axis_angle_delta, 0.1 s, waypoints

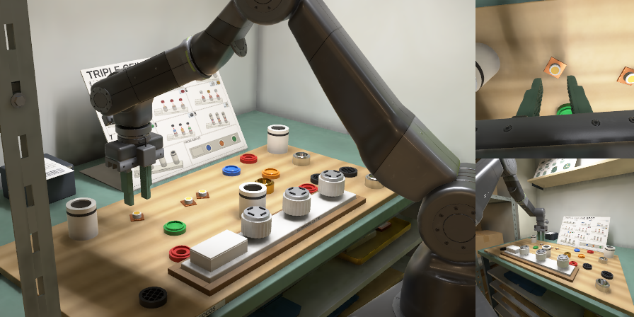R 646 187 68, 0 0 -100, 9 -100 0, 32. Base. Camera -293 792 574, 68 -64 -36, -68 -73 1

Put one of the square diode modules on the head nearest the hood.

position: 0.7 0.0 -0.7; rotation: 0.25 -0.29 0.92 0.8
base: 0.0 0.0 0.0
